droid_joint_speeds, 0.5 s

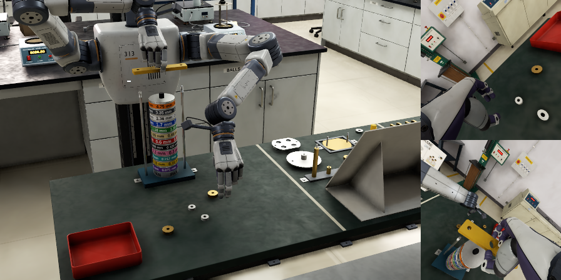R joints 135 23 -92 117 96 -87 93, 411 -3 363, 3 0 -100, 100 2 3, 16, tips 17 25 107, 17 68 108, 6 45 63, -10 42 56, -22 41 51. L joints 100 26 -116 82 66 -45 63, 687 97 89, 3 0 -100, -98 17 -3, 34, tips 15 -22 125, 23 -71 126, 6 -71 126, -10 -40 66, -22 -39 60. Torso joints 599. Base. Camera 1772 -300 800, -85 29 -43, 32 95 -1

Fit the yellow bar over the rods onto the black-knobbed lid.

[0.00, 0.00, 0.00, 0.00, 0.00, 0.00, 0.00, 0.99, 0.000, 0.000, 0.000, 0.000, 0.000, 0.000, 0.000, 0.000, 0.000, 0.000, 0.000, 0.000, 0.000, 0.000, 0.000, 0.00, 0.00, 0.00, 0.00, 0.00, 0.00, 0.00, 0.26, 0.000, 0.065, -0.003, -0.015, -0.063, -0.005, 0.000, 0.052, -0.095, 0.000, 0.000, 0.000, 0.000, 0.000, 0.000, 0.000, 0.000, 0.000, 0.000]
